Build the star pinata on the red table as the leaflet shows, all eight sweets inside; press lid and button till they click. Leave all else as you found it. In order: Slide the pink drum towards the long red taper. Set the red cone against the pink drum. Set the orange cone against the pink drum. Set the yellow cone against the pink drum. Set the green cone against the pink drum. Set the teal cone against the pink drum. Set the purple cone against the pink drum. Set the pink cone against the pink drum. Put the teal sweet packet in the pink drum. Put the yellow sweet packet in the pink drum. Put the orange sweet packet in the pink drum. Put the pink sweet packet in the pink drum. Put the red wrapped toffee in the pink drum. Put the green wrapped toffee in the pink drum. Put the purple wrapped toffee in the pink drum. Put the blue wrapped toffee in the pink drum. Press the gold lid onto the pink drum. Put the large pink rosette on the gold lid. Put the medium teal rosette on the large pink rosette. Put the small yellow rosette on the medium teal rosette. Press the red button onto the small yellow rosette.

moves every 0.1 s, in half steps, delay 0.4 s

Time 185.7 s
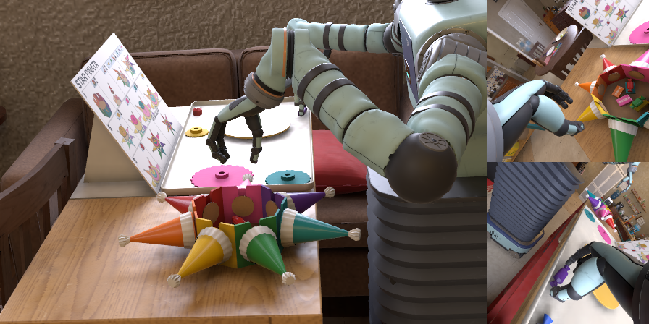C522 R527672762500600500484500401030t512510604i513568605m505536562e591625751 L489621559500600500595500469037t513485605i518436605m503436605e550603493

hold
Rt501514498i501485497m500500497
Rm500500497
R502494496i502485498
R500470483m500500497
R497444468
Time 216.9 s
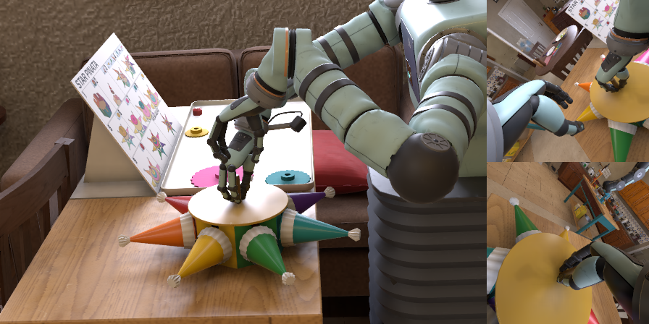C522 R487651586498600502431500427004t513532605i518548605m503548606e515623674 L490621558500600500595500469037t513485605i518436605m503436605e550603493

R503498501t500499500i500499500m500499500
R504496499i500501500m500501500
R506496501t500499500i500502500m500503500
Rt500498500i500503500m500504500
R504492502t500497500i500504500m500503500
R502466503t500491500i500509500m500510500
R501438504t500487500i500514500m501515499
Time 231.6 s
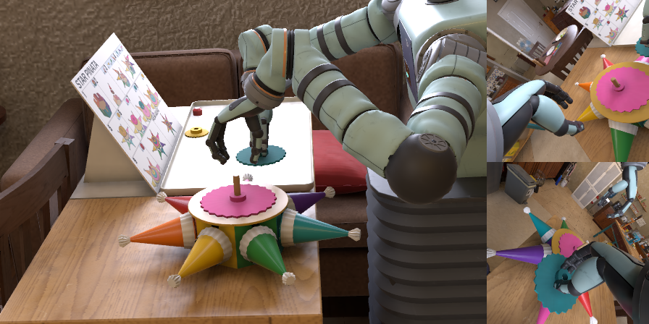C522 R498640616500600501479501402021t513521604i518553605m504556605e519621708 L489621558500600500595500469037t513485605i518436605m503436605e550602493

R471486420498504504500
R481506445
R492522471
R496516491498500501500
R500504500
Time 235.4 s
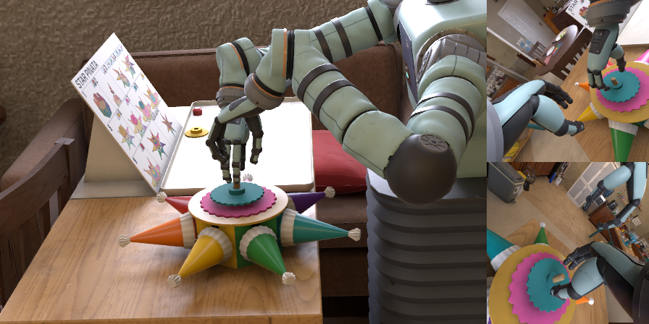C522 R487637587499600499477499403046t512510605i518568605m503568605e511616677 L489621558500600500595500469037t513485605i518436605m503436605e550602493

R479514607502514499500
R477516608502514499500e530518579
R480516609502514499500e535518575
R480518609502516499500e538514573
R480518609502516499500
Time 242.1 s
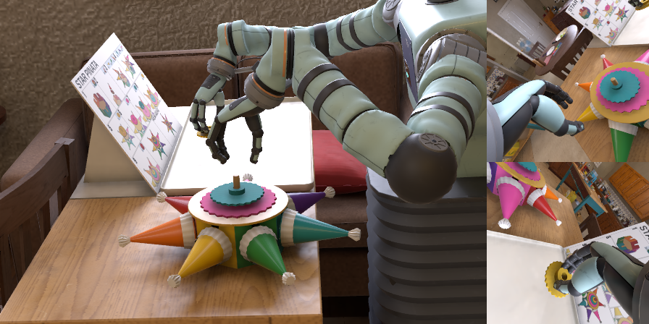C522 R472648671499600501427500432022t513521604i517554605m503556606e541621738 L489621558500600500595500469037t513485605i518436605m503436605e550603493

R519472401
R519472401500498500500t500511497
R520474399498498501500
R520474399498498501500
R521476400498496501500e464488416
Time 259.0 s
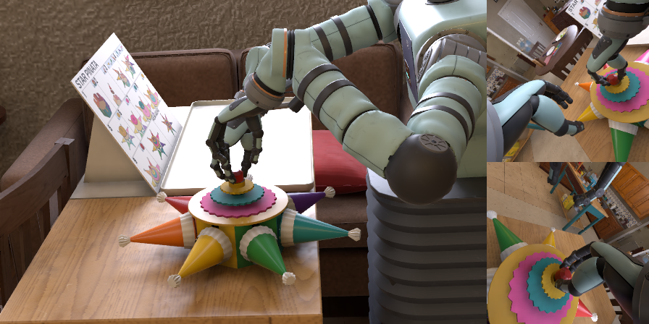C522 R486641586500600499419499441017t512523604i520551605m503552605e511614673 L489621558500600500595500469037t513485605i518436605m503436605e550602493

R502498503t502512497i499492497m500496499
R502496503t500501500i501500500m500499500
Rt500499500i501500500m500501500
R504496502t500499500i501501500m500502500
Rt500499500i500501500m500502500
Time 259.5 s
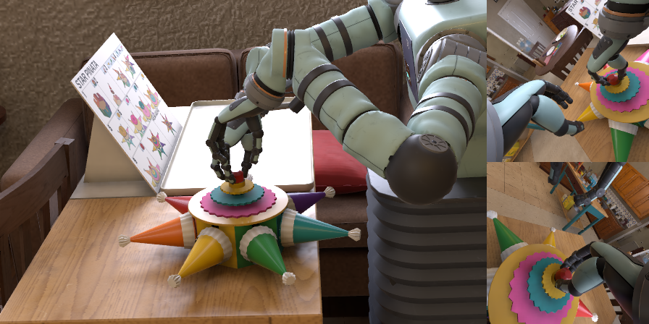C522 R486641586500600499419499441017t512523604i518552605m503552605e511614673 L489621558500600500595500469037t513485605i518436605m503436605e550603493

R504492502t500498500i500502500m500503500
R506466505t500492500i500510500m500510500
R513442515t501488500i499516499m501516500
R531446544t501484500i499518499m501518500
R546462573t501483500i499517500m501517500
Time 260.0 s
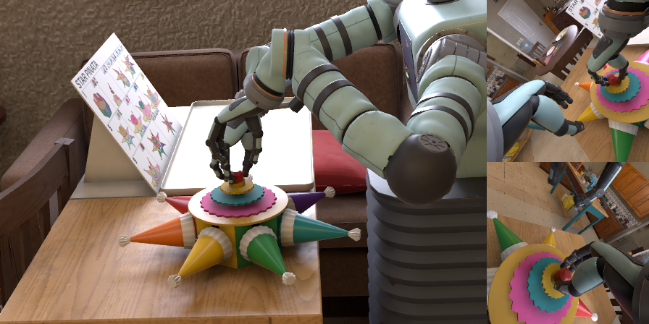C522 R486641586500600499419499441022t512520604i519555606m502555605e511613673 L489621558500600500595500469037t513485605i518436605m503436605e550602493

R548470586t500483500i499516500m500516500
R545472586t500486499i499512500m500514500
R537474567i500508499
R526480545e503490537
R514488524
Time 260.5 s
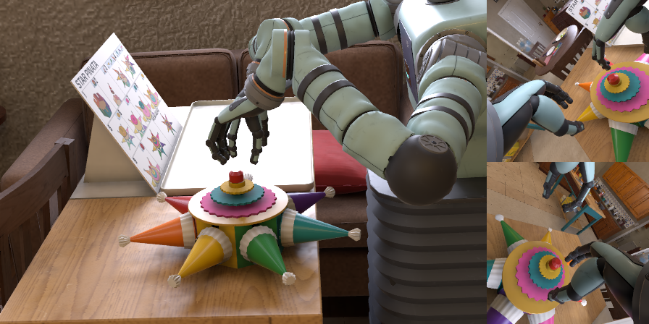C522 R494630597499600498419498441064t513501605i518578606m503577606e509608681 L489621558500600500595500469037t513485605i518436605m503436605e550602493

hold
hold
hold
hold
hold
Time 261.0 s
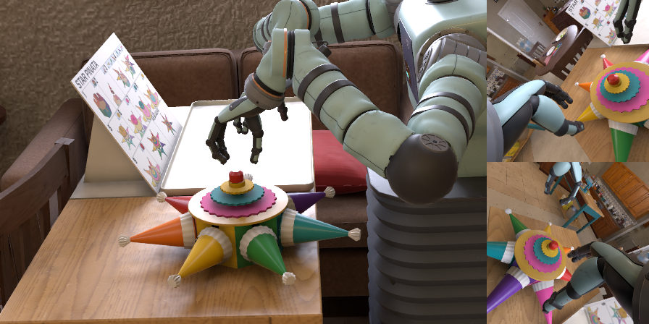C522 R500625610500600499419499441081t512490603i518588605m503589606e510605694 L489621558500600500595500469037t513485605i518436605m503436605e550603493

hold
hold
hold
hold
hold
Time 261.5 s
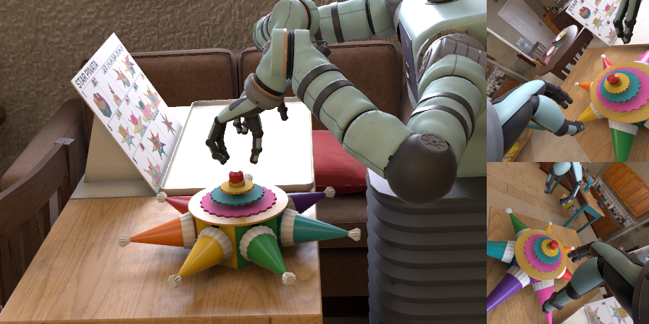C522 R500625610500600499419499441081t512490603i518588604m503589606e510605694 L489621558500600500595500469037t513485605i518436605m503436605e550602493

hold
hold
hold
hold
hold
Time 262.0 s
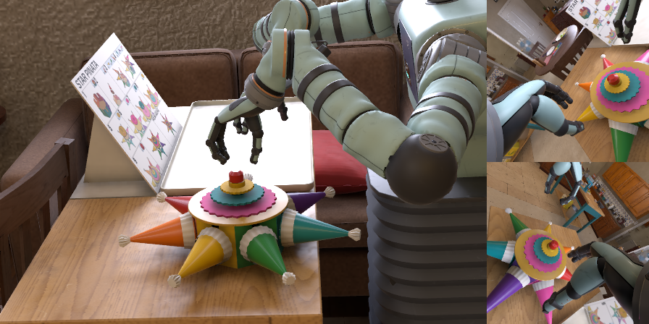C522 R500625610500600499419499441081t512490603i518588604m503589606e510605694 L489621558500600500595500469037t513485605i518436605m503436605e550602493

done
